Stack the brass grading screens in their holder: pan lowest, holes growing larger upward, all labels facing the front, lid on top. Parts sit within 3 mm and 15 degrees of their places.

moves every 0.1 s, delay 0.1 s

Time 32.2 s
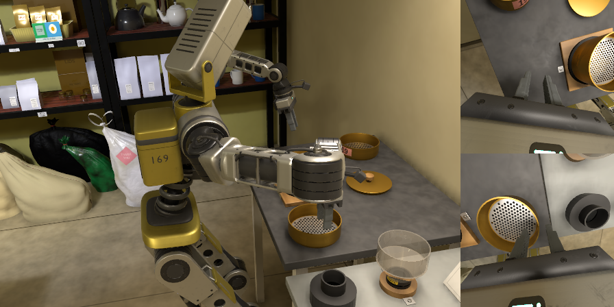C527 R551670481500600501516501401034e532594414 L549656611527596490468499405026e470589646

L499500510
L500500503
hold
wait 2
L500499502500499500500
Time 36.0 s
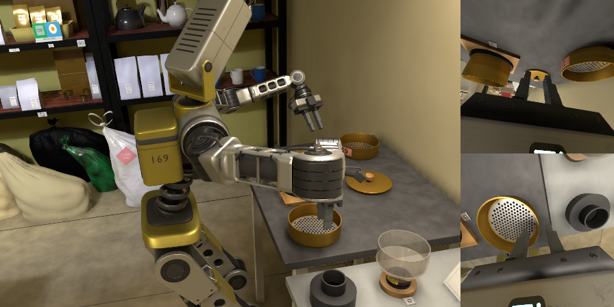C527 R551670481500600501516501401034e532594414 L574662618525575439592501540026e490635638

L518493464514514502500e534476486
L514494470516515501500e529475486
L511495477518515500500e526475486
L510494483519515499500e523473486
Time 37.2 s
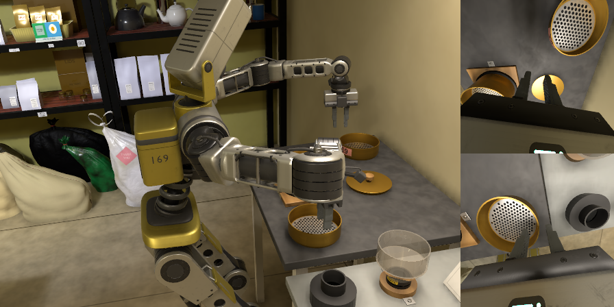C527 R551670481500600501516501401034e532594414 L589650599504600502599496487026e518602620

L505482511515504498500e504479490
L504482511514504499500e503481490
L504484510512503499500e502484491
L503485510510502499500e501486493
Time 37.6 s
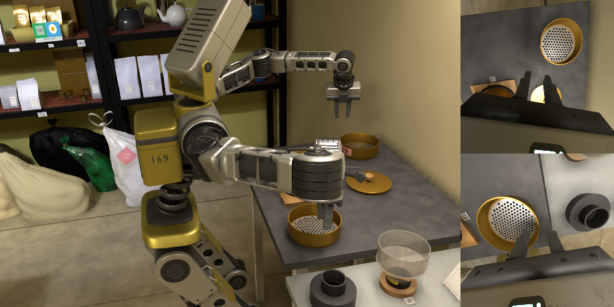C527 R551670481500600501516501401034e532594414 L591643603507597524598498480026e520593616

L502486509509501499500e500487494
L502488507507501499500e500490495
L502492505505501500500e500494496
L501494504504501500500e500495497
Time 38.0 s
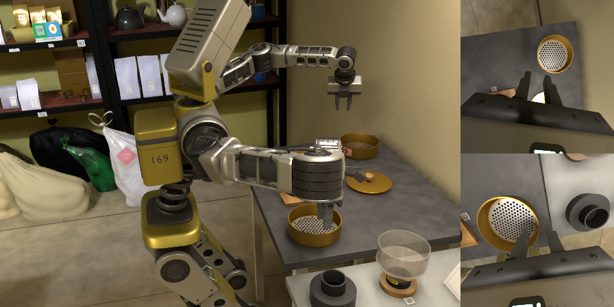C527 R551670481500600501516501401034e532594414 L592637607509593536597499478026e520588613

hold
hold
L500500500
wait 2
R500512500
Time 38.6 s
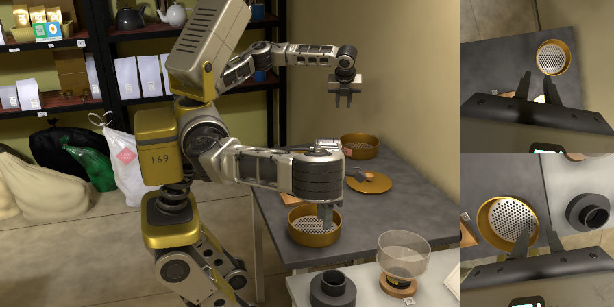C527 R551670481500600501516501401034e532594414 L592635608509591539597500477026e520586612

R500524500499499501500
R500530500
R500529500
R500524500e505515503
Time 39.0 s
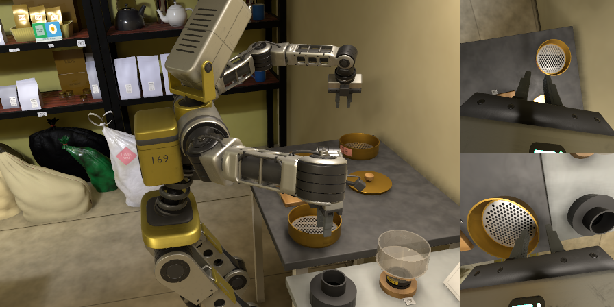C527 R551678481499600500517500401034e535597416 L592635608509591539597500477026e520586612

R500519500
R500510500
R500503500
R500500500
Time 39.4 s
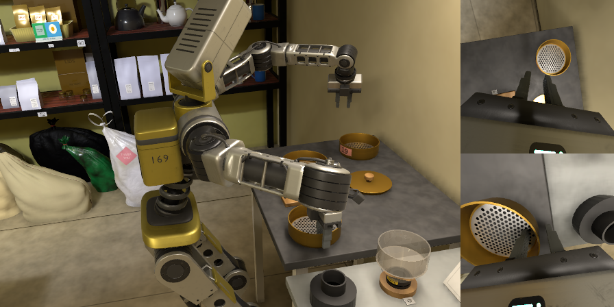C527 R551686481499600500517500401034e536602417 L592635608509591539597500477026e520586612

R500500500500500499466
hold
hold
hold
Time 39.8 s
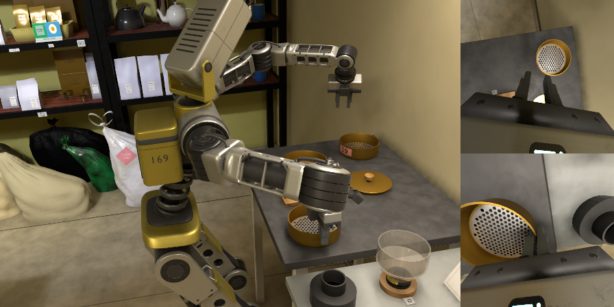C527 R551686481500600500517500401004e536602417 L592635608509591539597500477026e520586612

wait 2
R500484503
R502468508500498500500
R504457518500494500500
R505454525500491500500
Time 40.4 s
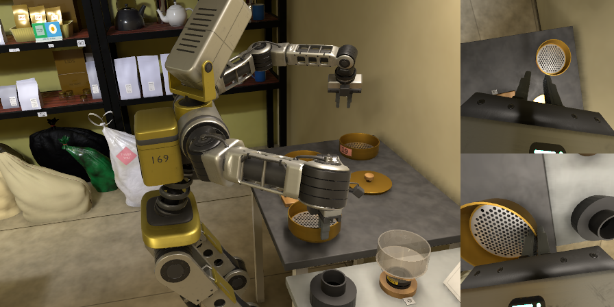C527 R552680482500600499517499402004e536599417 L592635608509591539597500477026e520586612

R507453529501490500500
R507455531501490500500e511477524
R508461536501489500500e513476530
R509468541501488500500
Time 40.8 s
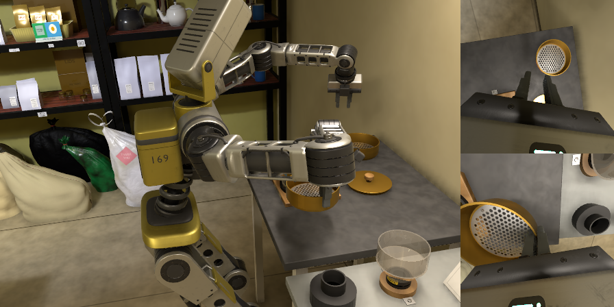C527 R554661494500600499531499405004e540590425 L592635608509591540597500477026e520586612

R510481547501485500500
R510492551501483500500
R511498553500483500500
R511499553501483500500
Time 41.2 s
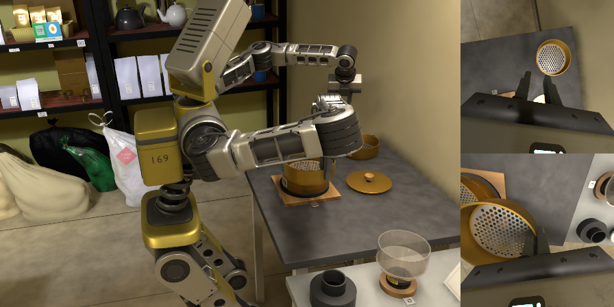C527 R558652510500600499548499412004e548585443 L592635608509591540597500477026e520586612

R511500553501483500500e509503551
R511500552501483500500e505503551
R511501549501483500500
R509503543502484500500
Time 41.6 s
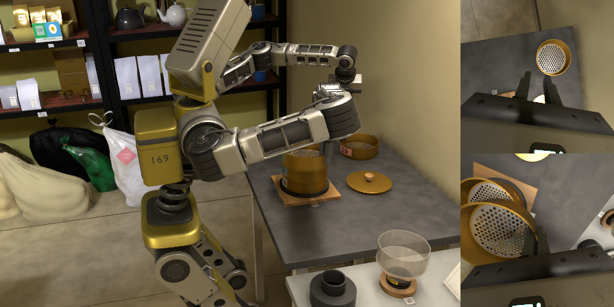C527 R563652536500600498571499429004e552586466 L592635608509591539597500477026e520586612

R507508529501490500500
R505511516501496500500
R503508506
hold
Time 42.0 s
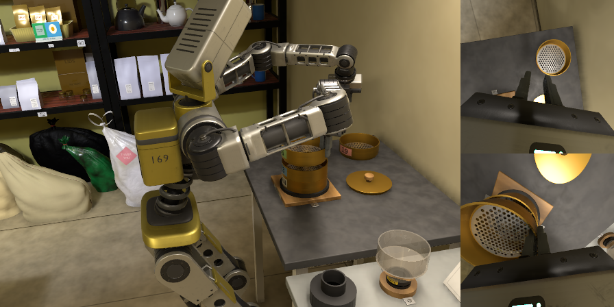C527 R565654549500600499581499441004e552591479 L592635608509591539597500477026e520586612

hold
hold
R500504499
R500509499502500501500
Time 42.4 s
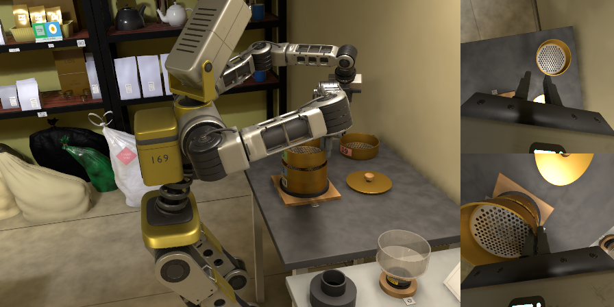C527 R566656549500600499581499441004e552591480 L592635608509591539597500477026e520586612

R499512499
R499510499
R499506500
hold
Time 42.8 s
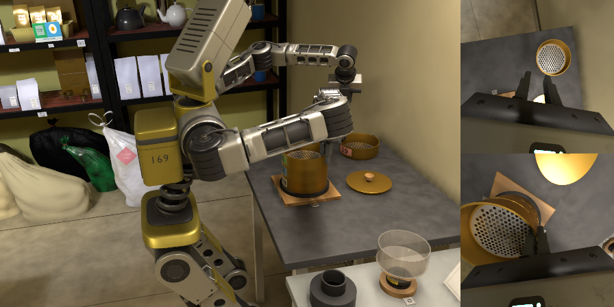C527 R566660549500600501581500441004e553594479 L592635608509591539597500477026e520586612

hold
R500501500500500500522
hold
hold
